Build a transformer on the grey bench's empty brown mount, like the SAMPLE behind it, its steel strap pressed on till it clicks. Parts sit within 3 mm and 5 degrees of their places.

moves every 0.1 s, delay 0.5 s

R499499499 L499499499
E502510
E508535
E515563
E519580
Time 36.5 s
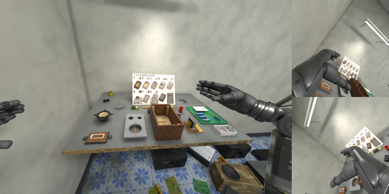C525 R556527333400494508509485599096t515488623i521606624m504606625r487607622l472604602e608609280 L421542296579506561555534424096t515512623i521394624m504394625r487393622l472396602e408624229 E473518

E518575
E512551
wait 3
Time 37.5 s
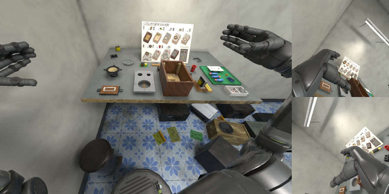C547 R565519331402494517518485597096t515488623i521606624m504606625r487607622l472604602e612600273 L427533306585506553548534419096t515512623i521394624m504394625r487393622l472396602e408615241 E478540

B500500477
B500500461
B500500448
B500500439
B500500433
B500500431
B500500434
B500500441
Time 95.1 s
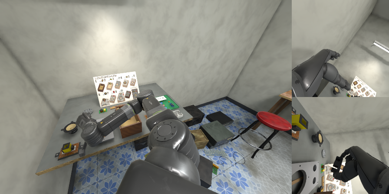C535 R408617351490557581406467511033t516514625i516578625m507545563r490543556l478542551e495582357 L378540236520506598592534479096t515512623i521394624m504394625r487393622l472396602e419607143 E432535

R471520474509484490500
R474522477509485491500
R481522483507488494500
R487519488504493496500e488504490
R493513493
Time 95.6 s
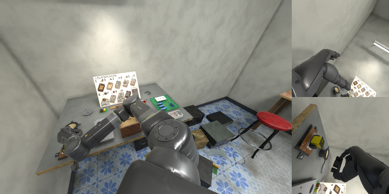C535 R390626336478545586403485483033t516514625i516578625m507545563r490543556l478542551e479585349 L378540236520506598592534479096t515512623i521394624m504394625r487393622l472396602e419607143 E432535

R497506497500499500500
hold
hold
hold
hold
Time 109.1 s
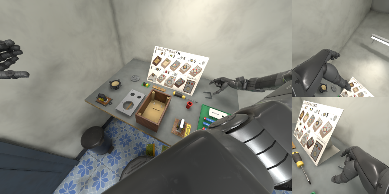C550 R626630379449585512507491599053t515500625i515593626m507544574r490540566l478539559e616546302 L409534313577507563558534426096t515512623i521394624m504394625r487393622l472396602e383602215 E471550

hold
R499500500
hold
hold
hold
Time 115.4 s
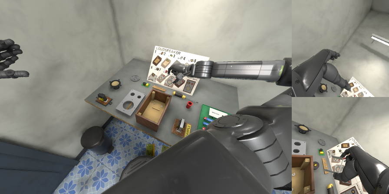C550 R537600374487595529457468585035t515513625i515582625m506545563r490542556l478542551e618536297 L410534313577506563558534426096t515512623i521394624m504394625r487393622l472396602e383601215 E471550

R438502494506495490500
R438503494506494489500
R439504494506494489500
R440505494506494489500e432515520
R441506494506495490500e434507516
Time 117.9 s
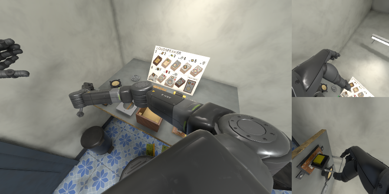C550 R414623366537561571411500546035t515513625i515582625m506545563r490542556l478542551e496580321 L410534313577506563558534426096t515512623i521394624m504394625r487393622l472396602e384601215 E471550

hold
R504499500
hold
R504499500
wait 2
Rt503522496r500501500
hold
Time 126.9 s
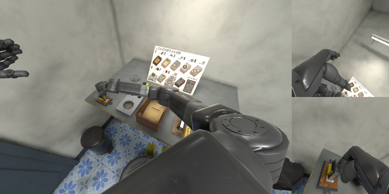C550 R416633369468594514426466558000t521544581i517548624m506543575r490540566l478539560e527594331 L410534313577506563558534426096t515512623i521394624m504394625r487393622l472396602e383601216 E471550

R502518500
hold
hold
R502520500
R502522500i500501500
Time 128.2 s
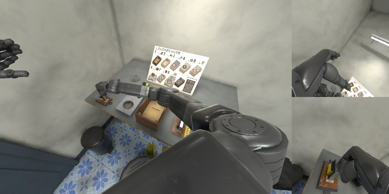C550 R416633370466593515427464558000t521544581i517548624m506543575r490540566l478539560e526595331 L409533313577506564558534426096t515512623i521394624m504394625r487393622l472396602e382601217 E471550

R500512498i500499500
R500501498i500501500
R499484499i500499499e500488507
R500466497500499499500i500499500e503482511
R508454491503499499500i500499500
R518456482504499499500
R524460479501500499500i500500501
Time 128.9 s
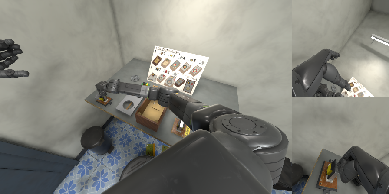C550 R416633370467593514426466558000t521544581i517549625m506543575r490540566l478539560e526594331 L409533313577506563558534426096t515512623i521394624m504394625r487393622l472396602e383601216 E471550

R524465482497501498500i500501500
R518473488495501498500
R511480493
R506487496497500500500
R504492497i500502501
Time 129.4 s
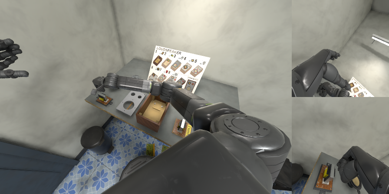C550 R420619366469594516425466557000t521544581i517547624m506543575r490540566l478539560e532589334 L410534313577506563558534426096t515512623i521394624m504394625r487393622l472396602e384601215 E471550

hold
R502498499
hold
hold
hold
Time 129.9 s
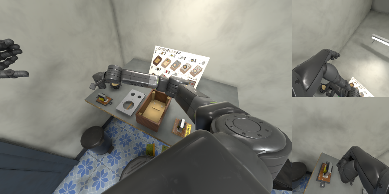C550 R427607360471595511425470559000t521544581i518545624m506543575r490540566l478539560e537585337 L410534313577506563558534426096t515512623i521394624m504394625r487393622l472396602e384601215 E471550

Rt500501502i499504501
Rt499498517i498518504
Rt496481538i497538504
Rt495458540i498549499
Rt495449523i499540495l501500500
Ri500522495
Rt499481498
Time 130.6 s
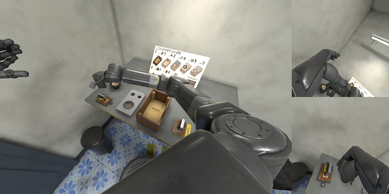C550 R427607360471595511425470559000t521544582i517549625m506543575r490540566l478539560e537584337 L410534313577506563558534426096t515512623i521394624m504394625r487393622l472396602e384601215 E471550

hold
hold
hold
hold
hold
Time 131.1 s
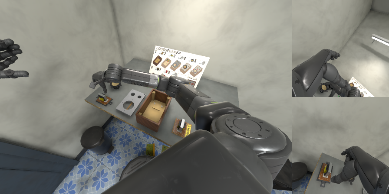C550 R427607360471595511425470559066t515492624i515605624m506543575r490540566l478539560e537584337 L410534313577506563558534426096t515512623i521394624m504394625r487393622l472396602e384601215 E471550

hold
hold
hold
hold
hold
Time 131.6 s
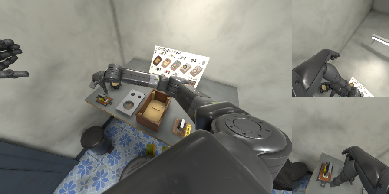C550 R427607360471595511425470559072t515488623i515605624m506543575r490540566l479539560e537584337 L410534313577506563558534426096t515512623i521394624m504394625r487393622l472396602e384601215 E471550

hold
hold
hold
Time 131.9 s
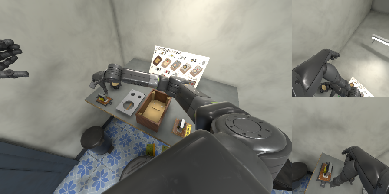C550 R427607360471595511425470559072t515488623i515605624m506543575r490540566l479539560e537584337 L410534313577506563558534426096t515512623i521394624m504394625r487393622l472396602e384601215 E471550

hold
hold
hold
hold
hold
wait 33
done
